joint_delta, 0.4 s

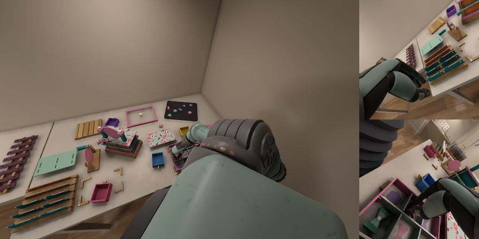R joints -37 29 13 130 86 -81 -31, 192 -315 31, 0 0 -100, 66 75 0, 0, tips 14 31 104, 15 46 105, 5 38 53. L joints 20 15 8 128 79 -136 44, 422 239 195, 0 0 -100, -93 38 0, 14, tips 13 -26 105, 17 -52 106, 3 -52 106. Torso joints 310. Base. Head -59 46. Camera 63 -69 638, 31 -59 -75, -85 -52 5

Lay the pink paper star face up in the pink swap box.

R502495499494498500494500t500509497i501492497m500500500 L500500500500501500501501t500500500i500499500 B500500500 E500500
